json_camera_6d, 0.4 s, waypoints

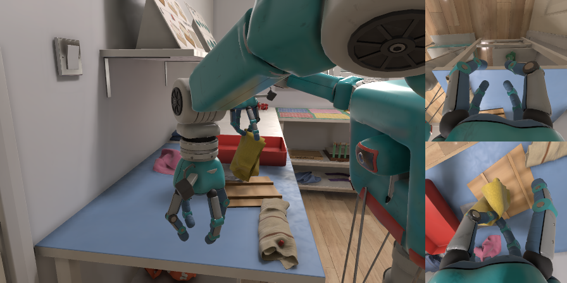R 101 -28 884, 13 96 26, -95 19 -23, 0, tips 0 -6 121, 76 0 122, 0 7 120, -75 0 122. L -22 146 496, 0 97 24, -82 13 -56, 44, tips 0 29 123, 29 0 123, 0 -29 123, -28 0 123. Base. Camera 371, 0 -97 -24
{"right": {"position": [0.101, -0.028, 0.884], "rotation": [0.275, 0.219, -0.936, -0.953, 0.192, -0.235], "gripper": 0.000, "thumb": [0.000, -0.006, 0.121], "index": [0.076, 0.000, 0.122], "middle": [0.000, 0.007, 0.120], "ring": [-0.075, 0.000, 0.122]}, "left": {"position": [-0.022, 0.146, 0.496], "rotation": [0.571, 0.199, -0.796, -0.821, 0.133, -0.555], "gripper": 0.044, "thumb": [0.000, 0.029, 0.123], "index": [0.029, 0.000, 0.123], "middle": [0.000, -0.029, 0.123], "ring": [-0.028, 0.000, 0.123]}, "base": [0.000, 0.000, 0.000]}

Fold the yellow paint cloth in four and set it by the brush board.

{"right": {"position": [0.093, -0.043, 0.913], "rotation": [0.487, 0.197, -0.851, -0.868, 0.214, -0.448], "gripper": 0.000, "thumb": [0.000, 0.009, 0.109], "index": [0.075, 0.000, 0.122], "middle": [0.000, -0.016, 0.102], "ring": [-0.075, 0.000, 0.122]}, "left": {"position": [-0.022, 0.145, 0.495], "rotation": [0.571, 0.200, -0.796, -0.821, 0.133, -0.555], "gripper": 0.044, "thumb": [0.000, 0.028, 0.123], "index": [0.029, 0.000, 0.124], "middle": [0.000, -0.029, 0.123], "ring": [-0.029, 0.000, 0.123]}, "base": [0.000, 0.000, 0.000]}
